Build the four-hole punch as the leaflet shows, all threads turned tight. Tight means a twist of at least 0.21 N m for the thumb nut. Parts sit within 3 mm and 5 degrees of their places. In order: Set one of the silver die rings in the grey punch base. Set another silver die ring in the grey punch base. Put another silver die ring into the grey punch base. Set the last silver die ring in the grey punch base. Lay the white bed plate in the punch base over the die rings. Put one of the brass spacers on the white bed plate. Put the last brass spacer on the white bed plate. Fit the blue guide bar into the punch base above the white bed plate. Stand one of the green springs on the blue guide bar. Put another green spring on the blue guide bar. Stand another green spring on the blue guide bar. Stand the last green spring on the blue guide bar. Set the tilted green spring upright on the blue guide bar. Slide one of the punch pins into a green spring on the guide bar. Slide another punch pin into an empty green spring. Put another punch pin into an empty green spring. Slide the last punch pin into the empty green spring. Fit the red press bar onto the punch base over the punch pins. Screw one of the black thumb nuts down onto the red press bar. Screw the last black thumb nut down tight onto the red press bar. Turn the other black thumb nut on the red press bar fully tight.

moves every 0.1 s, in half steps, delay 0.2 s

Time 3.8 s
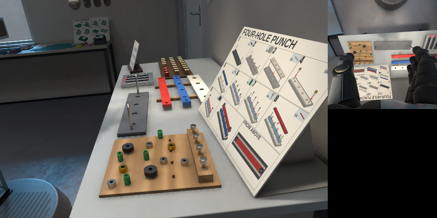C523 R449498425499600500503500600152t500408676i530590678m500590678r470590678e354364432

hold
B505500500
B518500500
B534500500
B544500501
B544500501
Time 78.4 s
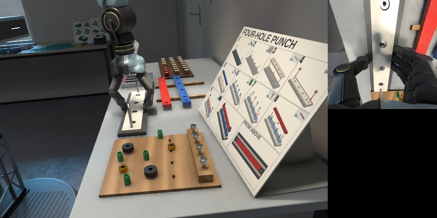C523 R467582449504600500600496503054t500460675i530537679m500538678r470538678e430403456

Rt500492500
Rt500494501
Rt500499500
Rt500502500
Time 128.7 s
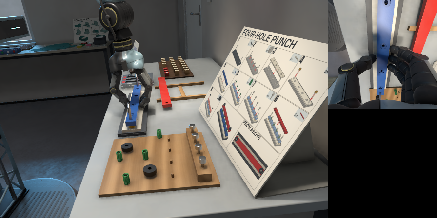C523 R467579449506600501600494505038t500469676i530529678m500530678r470529678e427400455

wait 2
R500488500
R501474496
R506458481
R516452461
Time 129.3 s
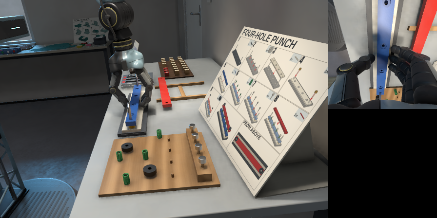C523 R467578449506600501600494505040t500467676i530530678m500530678r470530678e427399455

R528460435
R535472418
R535478418e499502466
R529480431e500502475
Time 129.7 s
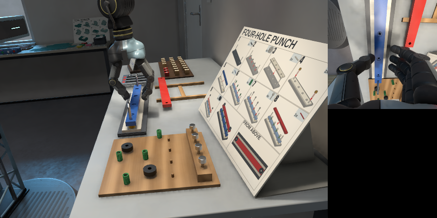C523 R472569438506600500600494505040t500467676i530530678m500530678r470530678e422393449

R524484447e500502477
R519490456e501502478
R511494471e499502485
R507494485e499500492
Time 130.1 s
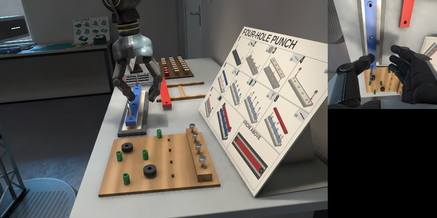C523 R477565426506600501600494505040t500467676i530530678m500530678r470530678e422394445

R504496494e499500498
hold
hold
hold
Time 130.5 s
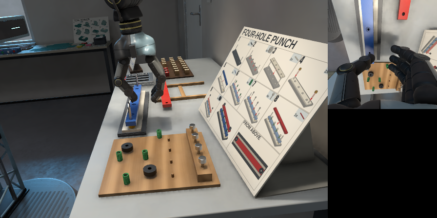C523 R479564421506600501600494505040t500467676i530530678m500530678r470530678e422394442

Rt500499500i500501500m500501500r500501500
Rt500491503i500513503m500509502r500513503
Rt500473506i500545503m500528505r500545503
Rt500453504i500565495m500547503r500566495
Rt500449498i500568482m500547498r500569482
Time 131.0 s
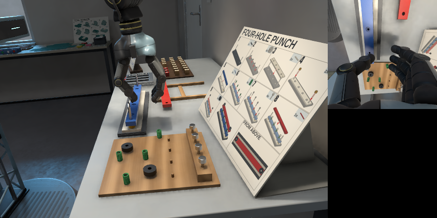C523 R479564421506600501600494505049t500463677i530538680m500535680r470538680e422394442

Rt500466495i500545481m500533494r500545481
Rt500482495i500524486
Rt500490496i500512492m500507498r500514490
Rt500494498i500508494
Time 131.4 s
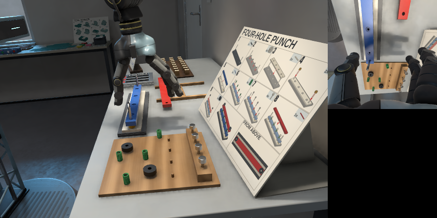C523 R479564421506600501600494505144t500416679i530608669m500584680r470609669e422394442

Rt500498499i500508494m500498500r500508494
Rt500504499m500493500
R500498500t500508500m500490500
R500494500t500510499m500490499
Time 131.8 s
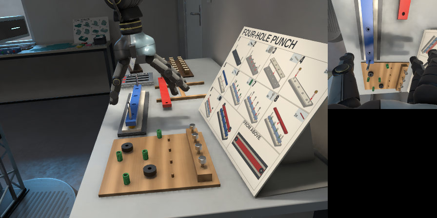C523 R479564421506600501600494505152t500408676i530621659m500590678r470623659e422394442

R500490500t500510500m500490500
R500488500t500509500m500490500
R500488500t500508500m500490500
R499484498t500507500m500489500
